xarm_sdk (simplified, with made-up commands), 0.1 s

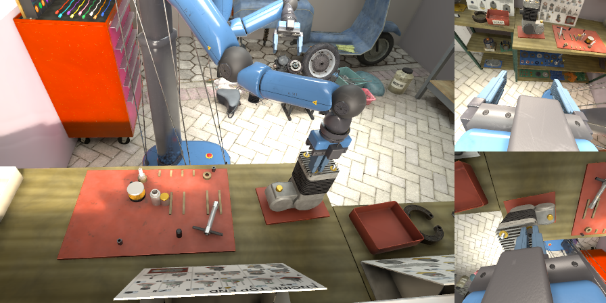R 670 -367 237, 0 0 -100, -81 -59 0, 12. L 408 189 277, 33 -77 -54, -92 -39 0, 94. Base. Camera 612 -946 803, -24 65 -72, 90 43 8
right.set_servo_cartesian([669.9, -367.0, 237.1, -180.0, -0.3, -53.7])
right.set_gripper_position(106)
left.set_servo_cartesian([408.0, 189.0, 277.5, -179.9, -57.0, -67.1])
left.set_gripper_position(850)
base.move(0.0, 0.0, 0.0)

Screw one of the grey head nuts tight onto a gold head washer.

right.set_servo_cartesian([669.6, -366.2, 237.9, -180.0, -0.3, -79.7])
right.set_gripper_position(0)
left.set_servo_cartesian([407.6, 189.4, 277.5, -179.8, -57.1, -67.1])
base.move(-0.1, 0.0, 0.0)
